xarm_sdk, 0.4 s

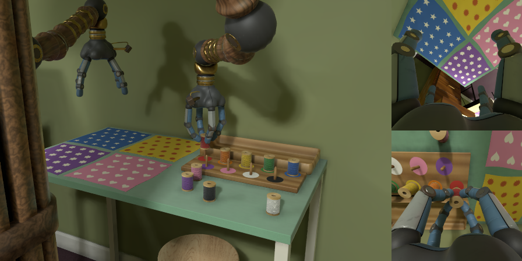R 688 -87 877, 0 0 -100, 70 71 0, 29, tips 0 -24 178, 22 0 178, -1 25 179, -25 -1 178. L 662 335 1016, 0 0 -100, 0 -100 0, 195, tips 0 110 179, 110 0 179, 0 -110 179, -110 0 179. Base. Camera -404 -599 1232, 86 43 -27, 45 -89 0
right.set_servo_cartesian([687.9, -87.4, 876.6, 179.8, 0.2, 135.3])
right.set_gripper_position(127)
right.move_thumb(0.0, -24.2, 178.4)
right.move_index(22.4, 0.3, 178.4)
right.move_middle(-0.7, 24.5, 178.9)
right.move_ring(-24.9, -0.7, 178.4)
left.set_servo_cartesian([661.8, 334.9, 1016.1, -180.0, 0.1, 0.0])
left.set_gripper_position(850)
left.move_thumb(0.0, 109.8, 178.8)
left.move_index(109.7, 0.0, 178.9)
left.move_middle(0.0, -109.8, 178.8)
left.move_ring(-109.8, 0.0, 178.8)
base.move(0.0, 0.0, 0.0)

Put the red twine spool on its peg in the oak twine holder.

right.set_servo_cartesian([687.4, -86.9, 866.6, 179.7, 0.2, 135.3])
right.set_gripper_position(63)
right.move_thumb(0.0, -11.9, 172.2)
right.move_index(6.6, 1.0, 169.7)
right.move_middle(-1.2, 6.5, 169.9)
right.move_ring(-7.7, -1.1, 170.1)
left.set_servo_cartesian([661.5, 334.8, 1016.3, -180.0, 0.1, 0.0])
base.move(0.1, 0.0, 0.0)
